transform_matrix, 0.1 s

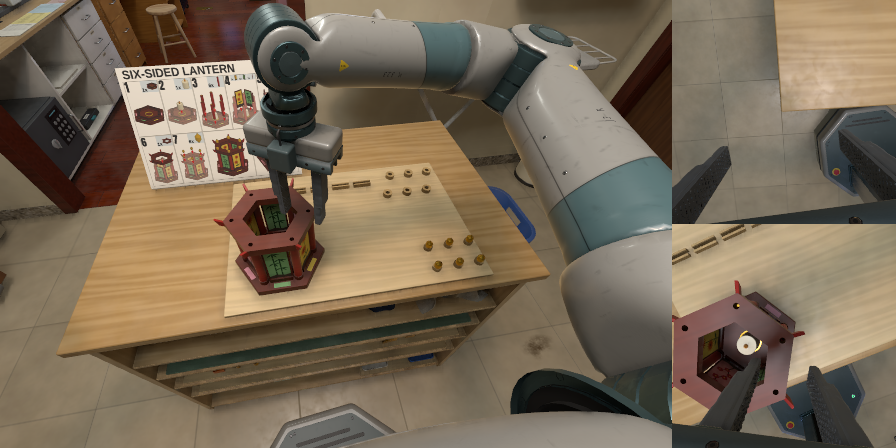R 481 -46 194, 0 0 -100, -58 -81 0, 56. L 409 444 228, 0 0 -100, 0 -100 0, 128. Base. Head -14 50. Camera 129 -16 579, 62 -16 -77, -25 -97 0
right matrix: 0.813 -0.583 0.001 0.481 -0.583 -0.813 -0.001 -0.046 0.002 0.000 -1.000 0.194; gripper: 0.056
left matrix: 1.000 0.001 -0.002 0.409 0.001 -1.000 -0.002 0.444 -0.002 0.002 -1.000 0.228; gripper: 0.128
base: 0.000 0.000 0.000
head: -0.249 0.879

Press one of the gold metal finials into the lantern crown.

right matrix: 0.781 -0.625 0.000 0.477 -0.625 -0.781 -0.002 -0.096 0.001 0.002 -1.000 0.206
left matrix: 1.000 0.001 -0.001 0.409 0.001 -1.000 -0.001 0.443 -0.001 0.001 -1.000 0.228
